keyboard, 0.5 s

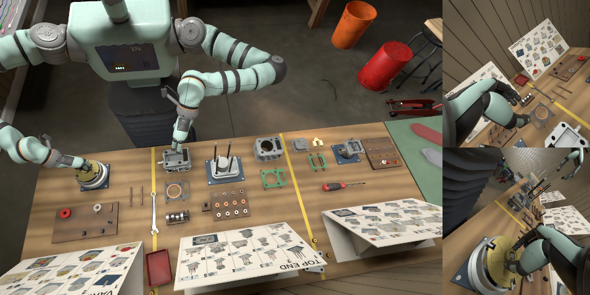R -492 867 325, 0 100 -2, 100 0 -5, 11, tips 13 23 104, 14 56 105, 5 37 54. L -119 686 355, -26 97 1, 3 0 100, 30, tips 13 -18 105, 18 -61 105, 4 -60 105. Base. Camera 965, 4 89 44, 100 -5 0

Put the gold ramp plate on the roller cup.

R> f11 x11
